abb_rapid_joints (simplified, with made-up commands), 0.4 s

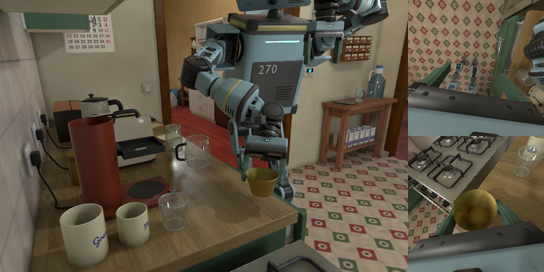R joints 87 41 -101 81 -156 69 -77, 636 -380 893, 62 -48 -62, -61 -79 1, 84. L joints 126 4 -91 82 -69 94 -102, 430 -46 1178, 0 0 -100, 0 -100 0, 110. Torso joints 491. Camera 1194 -714 1215, -91 29 -30, 31 95 -3
T_ROB_R: MoveAbsJ [87.0,41.4,-100.6,81.1,-155.8,68.9,-77.3], v10, fine, tool0;
T_ROB_R: g_MoveTo 83.6;
T_ROB_L: MoveAbsJ [125.7,4.3,-91.1,81.6,-68.6,93.6,-102.3], v10, fine, tool0;
T_ROB_L: g_MoveTo 110.0;
Set_torso [490.8];

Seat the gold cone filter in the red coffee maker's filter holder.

T_ROB_R: MoveAbsJ [89.7,47.8,-98.0,90.1,-151.0,85.3,-71.4], v300, fine, tool0;
T_ROB_R: g_MoveTo 80.0;
